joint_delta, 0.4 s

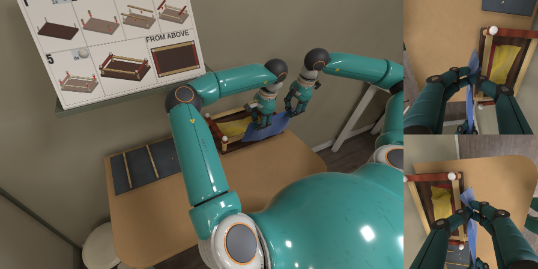R joints 118 85 -65 117 -76 96 58, 463 -240 200, 14 0 -99, -99 -5 -14, 0, tips 0 -5 147, 12 6 148, -12 6 148. L joints 140 34 -81 92 -73 89 91, 452 -76 201, 14 0 -99, 99 5 14, 0, tips 0 5 143, 12 -8 145, -12 -9 145. Torso joints 379. Base. Camera -29 322 719, 68 -24 -69, -36 -93 -3

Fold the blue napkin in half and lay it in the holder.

R502493501492493500498500t500517491i500485493m500488494 L502505499501491498496500t500494497i500506498m500505498 B500500500
